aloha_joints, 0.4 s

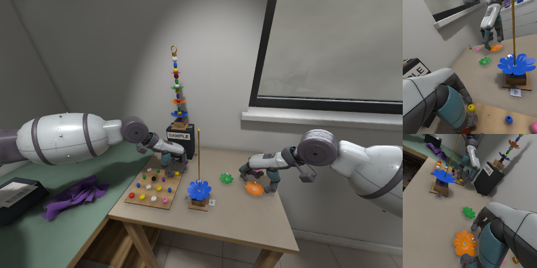R joints 102 58 -68 120 82 -60 -3, 657 -135 829, 1 0 -100, 49 87 0, 40, tips 22 17 145, 22 100 147, 9 54 93. L joints 124 66 -95 116 95 -48 0, 670 196 828, -11 -9 -99, -64 77 0, 13, tips 21 -34 153, 23 -82 155, 9 -54 93. Torso joints 292. Base. Head 10 30. Camera 264 15 1266, 85 15 -50, 17 -99 0
[2.165, 1.143, -1.655, 2.018, 1.657, -0.835, -0.008, 0.11, 0.021, -0.034, 0.153, 0.023, -0.082, 0.155, 0.009, -0.054, 0.093, 1.785, 1.020, -1.188, 2.091, 1.430, -1.050, -0.050, 0.34, 0.022, 0.017, 0.145, 0.022, 0.100, 0.147, 0.009, 0.054, 0.093, 0.292, 0.000, 0.000, 0.000, 0.171, 0.522]

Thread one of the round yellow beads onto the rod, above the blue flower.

[2.164, 1.144, -1.655, 2.018, 1.657, -0.834, -0.009, 0.04, 0.021, -0.039, 0.153, 0.024, -0.076, 0.155, 0.009, -0.054, 0.092, 1.785, 1.020, -1.188, 2.091, 1.430, -1.050, -0.049, 0.34, 0.021, 0.016, 0.146, 0.022, 0.100, 0.147, 0.009, 0.054, 0.094, 0.292, 0.000, 0.000, 0.000, 0.171, 0.522]
